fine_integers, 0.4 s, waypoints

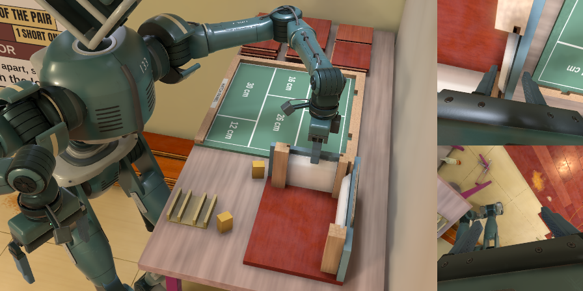R 342 -370 239, 0 0 -100, 0 -100 0, 110. L 479 292 128, 1 -2 -100, -44 90 -2, 47. Base. Camera 958 -643 1012, -50 58 -65, 76 65 0
34176,-36971,23914,31394,2,-43,11000,47886,29161,12837,-7041,30535,-326,4654,0,0,0

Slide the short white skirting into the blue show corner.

34219,-36976,23965,31417,6,5,11000,48119,23676,17393,-7048,30551,-319,6851,-5,-2,-1
